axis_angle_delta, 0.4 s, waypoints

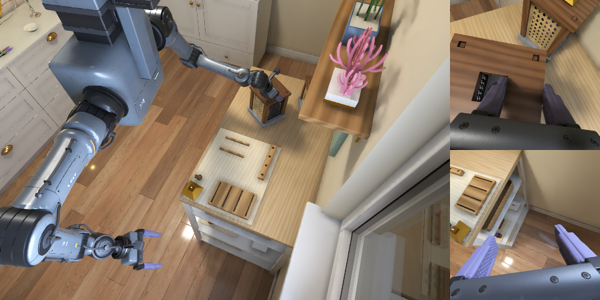R 212 -456 1062, 58 24 -77, 37 -93 -1, 94. L 527 426 1003, 44 43 -79, 69 -72 -1, 58. Base. Camera 507 -608 2045, -13 52 -84, 97 23 -2

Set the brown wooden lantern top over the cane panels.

right position: 0.0 0.0 0.0
left position: 0.0 0.1 -0.7; rotation: 0.86 0.51 0.07 0.1; gripper: 4.8
base: 0.0 0.0 0.0
